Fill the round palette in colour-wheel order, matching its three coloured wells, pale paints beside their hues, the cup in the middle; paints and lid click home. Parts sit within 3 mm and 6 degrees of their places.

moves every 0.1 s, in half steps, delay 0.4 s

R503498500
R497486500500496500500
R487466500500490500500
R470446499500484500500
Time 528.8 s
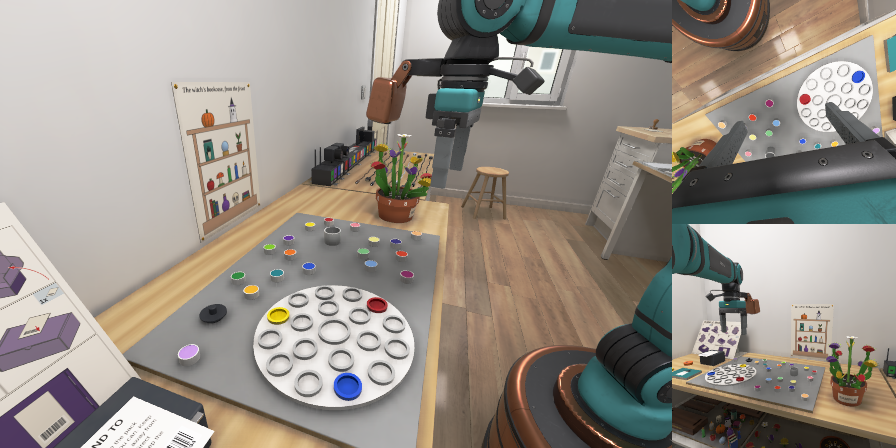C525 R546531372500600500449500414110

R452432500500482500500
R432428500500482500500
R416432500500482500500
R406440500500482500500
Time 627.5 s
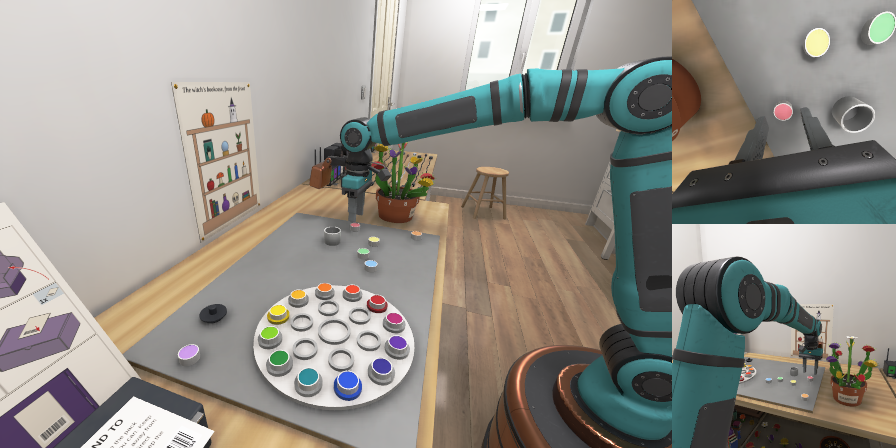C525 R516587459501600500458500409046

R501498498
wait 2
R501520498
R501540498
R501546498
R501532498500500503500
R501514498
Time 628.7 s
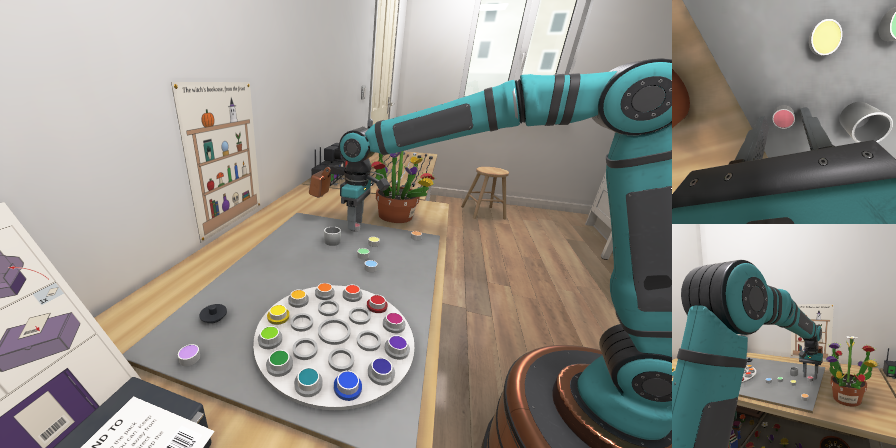C525 R516594458500600500458500409046

R503498500500500500460
R503498500500500500460
R503498500500500500460
hold
hold
R501496498500500500462
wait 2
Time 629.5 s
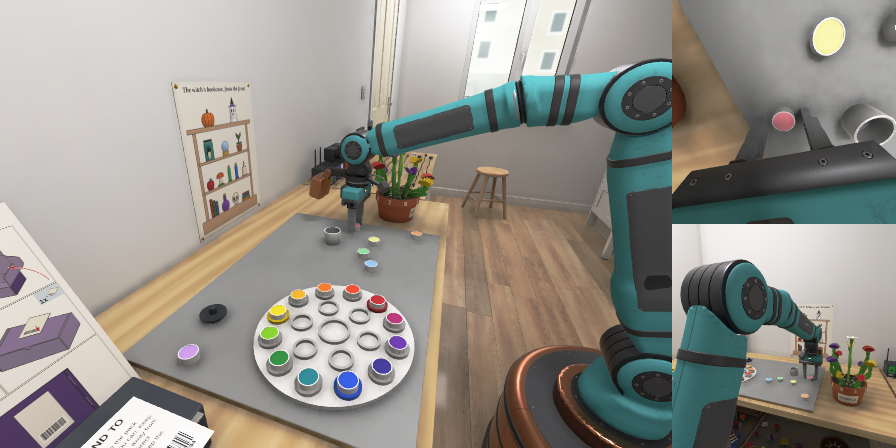C525 R516595458500600500458500409046

R502488501
R502470501
R501452486500498500500
R499444456500494500500
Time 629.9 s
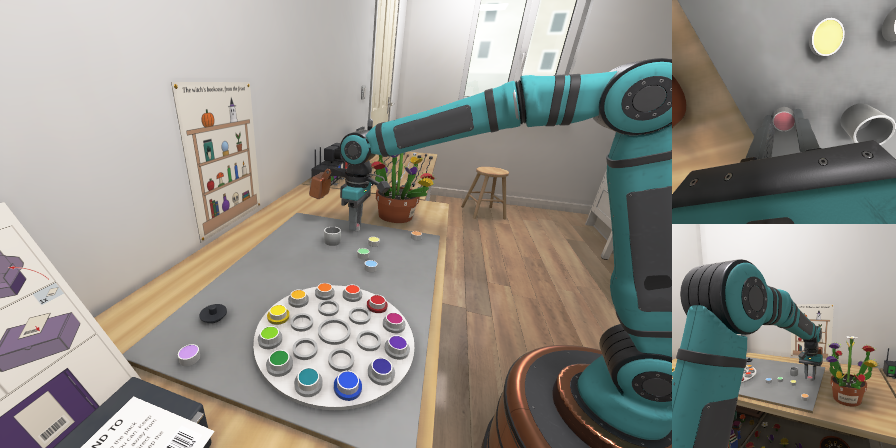C525 R516595458500600500458500409028

R499450423500490500500
R499466398500488500500
R499482382500488500500
R498494376500488500500
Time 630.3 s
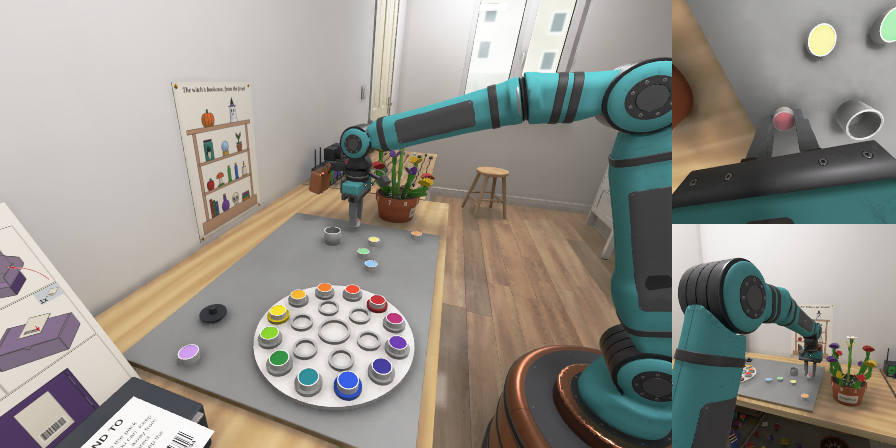C525 R516590457500600500459500409028

R496496375500488500500
R498498376497488500500
R498498376497488500500
R498496376497490500500
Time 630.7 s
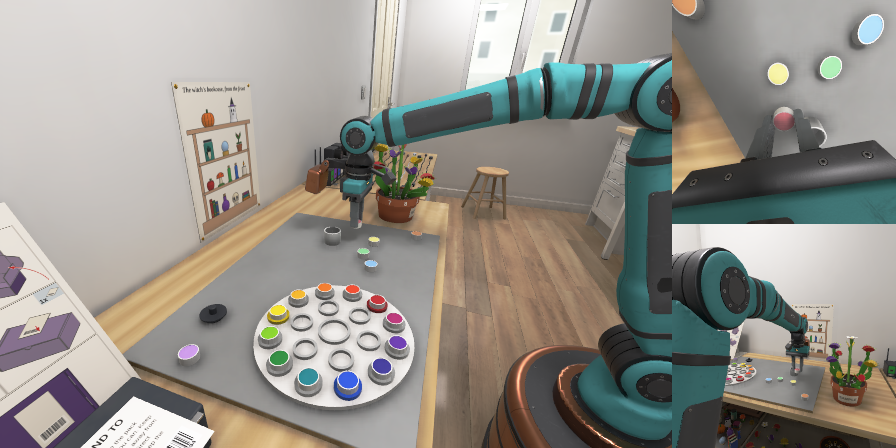C525 R515584439500600501466501406028

R497498378500490500500
R497498378500488500500
R497498378499488502500
R498496376499488502500
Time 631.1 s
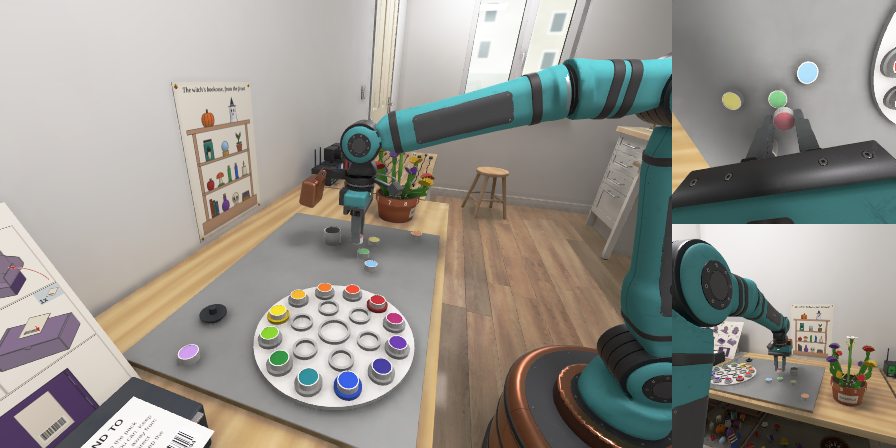C525 R514584416500600500473500404028

R500496378497488500500
R500498378498488499500
R497500384498488499500
R498504392499488502500
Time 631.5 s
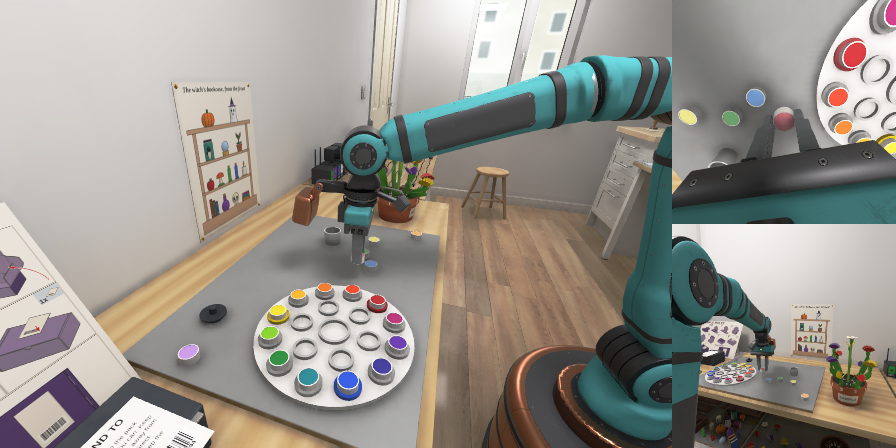C525 R513585394500600501480501402028

R498508412499488502500
R501512437499488502500
R501512463
R502506484498496499500
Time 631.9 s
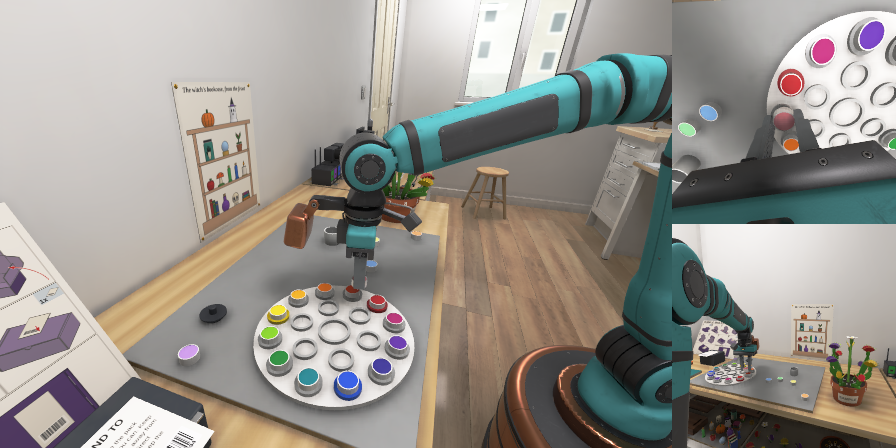C525 R513585372501600501487501401028

hold
hold
hold
hold
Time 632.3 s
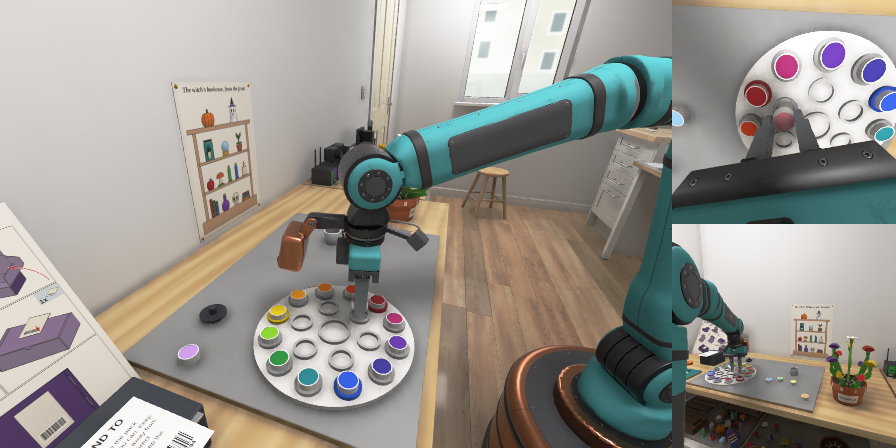C525 R512587361500600500494500400028

hold
hold
hold
R503496502
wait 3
R503510500
R503522500
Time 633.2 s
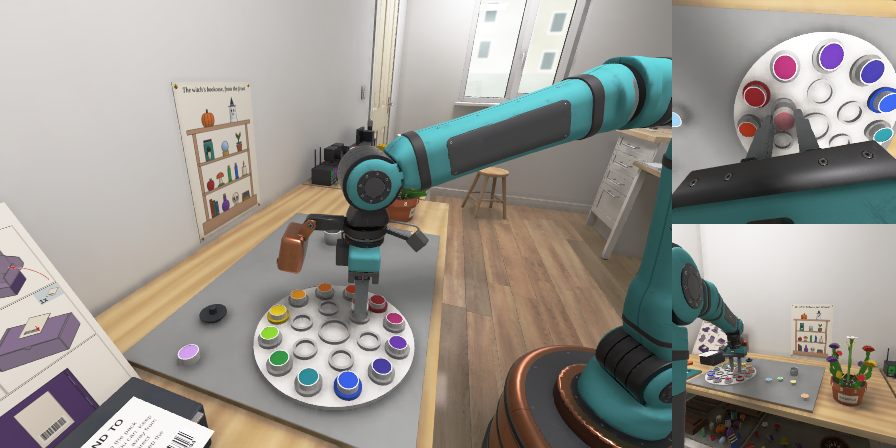C525 R512587361500600500494500400028

R503530500
R503528500
R503530500
R503534500
R502534501
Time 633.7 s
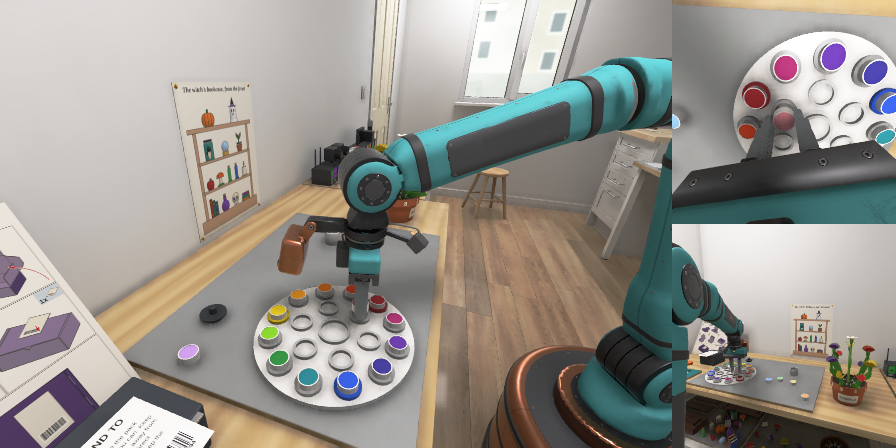C525 R513589361501600500494500400028

R502532501
R502516501
R502502501500500500500
R503500500
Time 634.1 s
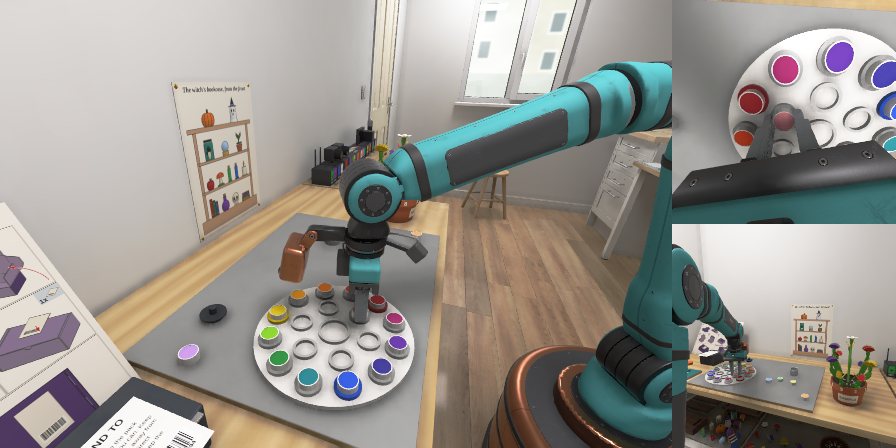C525 R513592361499600500494500400028

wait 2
R502498501500500500518
hold
R502496501
R502492501
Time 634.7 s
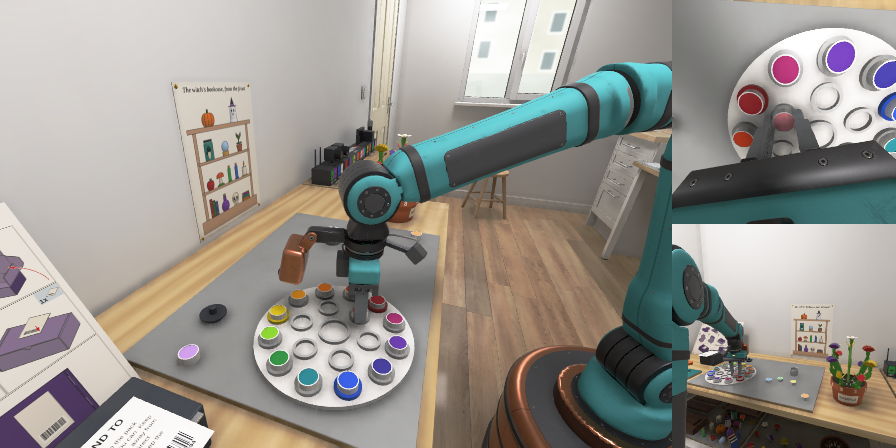C525 R513593361500600500494500400028

R502478501
R506464505
R518458529500498500500
R536462558
R549474587
R556484600500498500500
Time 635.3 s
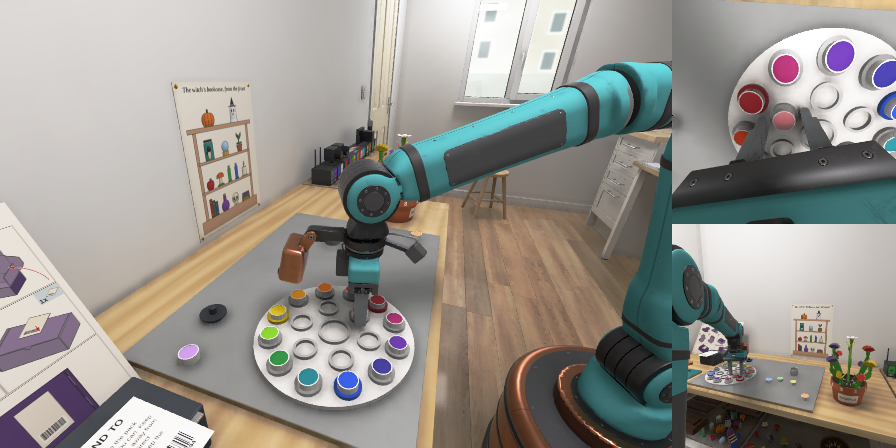C525 R512592361500600500494500400046

R560494605
R560496608502498501500
R561498607502498501500
R560498608
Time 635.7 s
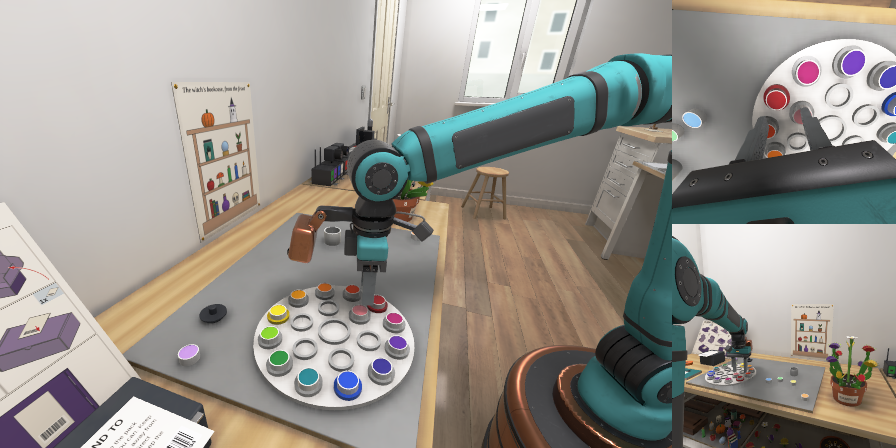C525 R517586370500600500495500400046

R558498607500496500500
R560498608
R560496608
R560496608503498500500
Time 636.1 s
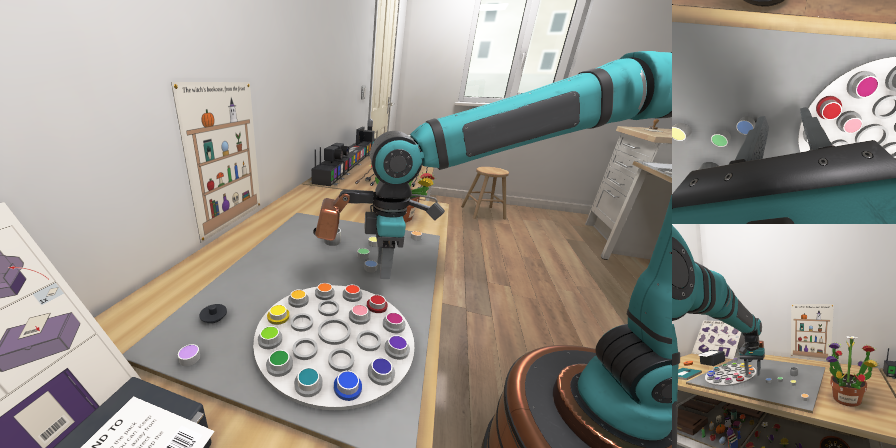C525 R528585389500600500496500400046

R558498607
R558498607501496498500
R561498607
R560498605
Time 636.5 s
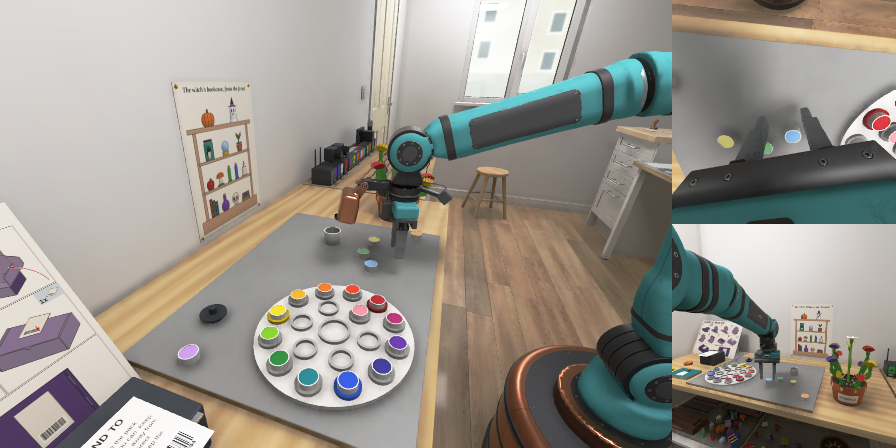C525 R538585408499600499498499400046

R555500599503498500500
R548502588
R537506567503496500500
R525508545
